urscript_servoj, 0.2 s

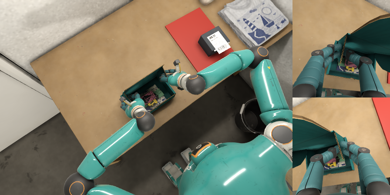R joints 86 53 -57 123 -129 93 8, 522 -98 183, 61 4 -79, -19 -96 -19, 0, tips 0 -9 145, 12 5 146, -12 10 147. L joints 100 61 -77 125 -126 79 16, 526 110 181, 63 -5 -77, 18 -96 21, 0, tips 0 9 145, 12 -6 146, -12 -9 147. Torso joints 448. Base. Camera 290 181 1112, 20 -15 -97, -58 -81 0
servoj([1.5067, 0.9297, -1.0023, 2.1460, -2.2476, 1.6252, 0.1312]) # right
rq_move(255) # right
set_thumb([0.000, -0.009, 0.145]) # right
set_index([0.012, 0.005, 0.146]) # right
set_middle([-0.012, 0.010, 0.147]) # right
servoj([1.7486, 1.0661, -1.3361, 2.1769, -2.2006, 1.3850, 0.2843]) # left
rq_move(255) # left
set_thumb([0.000, 0.009, 0.145]) # left
set_index([0.012, -0.006, 0.146]) # left
set_middle([-0.012, -0.009, 0.147]) # left
set_torso([0.448])
set_base([0.000, 0.000, 0.0000])

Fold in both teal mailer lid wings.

servoj([1.4089, 1.0132, -0.9909, 2.2641, -2.3509, 1.4845, 0.1076]) # right
set_thumb([0.000, -0.001, 0.142]) # right
set_index([0.012, 0.001, 0.145]) # right
set_middle([-0.012, -0.001, 0.143]) # right
servoj([1.6500, 1.1565, -1.3421, 2.2973, -2.3763, 1.2477, 0.2918]) # left
rq_move(254) # left
set_thumb([0.000, 0.001, 0.142]) # left
set_index([0.012, -0.004, 0.145]) # left
set_middle([-0.012, 0.002, 0.143]) # left
set_base([0.000, 0.000, -0.0001])
